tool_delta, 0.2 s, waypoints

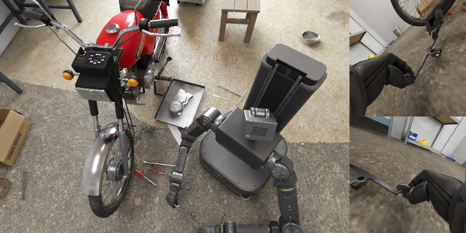R -107 1501 164, 19 91 -37, -64 -18 -75, 0, tips 13 36 102, 14 46 104, 6 38 53, -9 36 47, -18 35 43. L 54 1483 25, -30 95 2, 95 29 14, 5, tips 12 -29 105, 20 -46 105, 5 -48 105, -8 -36 47, -18 -35 43. Base. Camera 1551, -7 88 47, 100 7 0

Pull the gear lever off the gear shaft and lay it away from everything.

R492495519500499500500t502531479i513452449m500500500r500499499l500500500 L499509523500501500495t501480492i498510496m500511494r500501500l501501501 B500500500
